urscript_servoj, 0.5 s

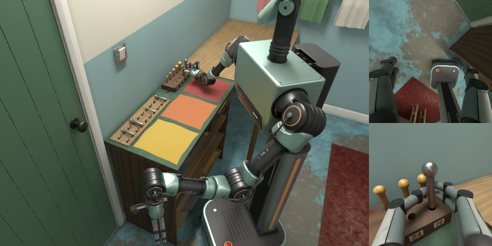R joints -50 57 63 120 58 75, 155 -865 881, 39 -92 -4, -92 -39 0, 9, tips 0 -12 144, 12 14 146, -12 14 146. L joints 28 0 88 0 -115 90, 545 237 894, 0 0 -100, 0 -100 0, 126, tips 0 75 145, 12 -74 147, -12 -74 147. Torso joints 741. Base. Camera 581 764 1828, -19 -73 -66, -97 24 1
servoj([-0.8661, 0.9978, 1.1050, 2.1016, 1.0076, 1.3127]) # right
rq_move(237) # right
set_thumb([0.000, -0.012, 0.144]) # right
set_index([0.012, 0.014, 0.146]) # right
set_middle([-0.012, 0.014, 0.146]) # right
servoj([0.4840, 0.0009, 1.5295, 0.0002, -2.0122, 1.5706]) # left
rq_move(0) # left
set_thumb([0.000, 0.075, 0.145]) # left
set_index([0.012, -0.074, 0.147]) # left
set_middle([-0.012, -0.074, 0.147]) # left
set_torso([0.741])
set_base([0.000, 0.000, 0.0000])

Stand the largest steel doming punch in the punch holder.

servoj([-0.8314, 0.9762, 1.0744, 2.0672, 0.9890, 1.3154]) # right
rq_move(255) # right
set_thumb([0.000, 0.012, 0.131]) # right
set_index([0.012, -0.009, 0.135]) # right
set_middle([-0.012, -0.009, 0.134]) # right
servoj([0.4838, 0.0014, 1.5296, 0.0010, -2.0119, 1.5707]) # left
set_base([0.000, 0.000, 0.0004])
